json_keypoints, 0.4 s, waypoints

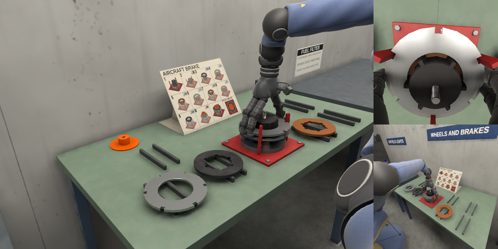R 335 -681 83, 2 1 -100, 51 86 2, 152, tips 0 -99 173, 15 93 173, -15 93 173. Base. Camera 244 291 513, 34 -85 -41, -94 -35 -4
{"arm": {"points": [332.6, -681.9, 203.3, 291.6, -754.9, 81.6, 378.8, -606.3, 85.0], "thumb": [0.0, -98.5, 172.5], "index": [15.2, 92.9, 173.2], "middle": [-15.2, 93.3, 173.0]}, "base": [0.0, 0.0, 0.000]}

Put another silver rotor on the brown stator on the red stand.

{"arm": {"points": [332.6, -682.0, 202.8, 291.7, -754.8, 81.0, 378.9, -606.6, 84.6], "thumb": [0.0, -80.5, 179.5], "index": [15.2, 79.4, 177.2], "middle": [-15.2, 79.8, 177.0]}, "base": [0.1, 0.0, 0.000]}
